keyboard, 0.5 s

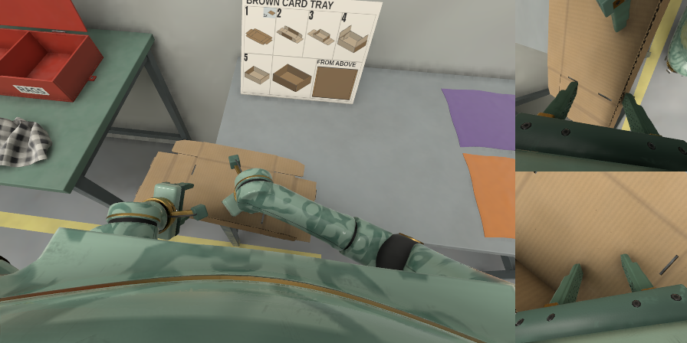R -50 603 221, -22 94 27, 78 0 63, 61. L -183 539 189, 9 86 50, -16 51 -85, 71. Base. Head 7 63. Camera 1400, 0 89 45, 100 0 0

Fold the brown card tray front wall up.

R> x1 L> a4 f3 s19 x1
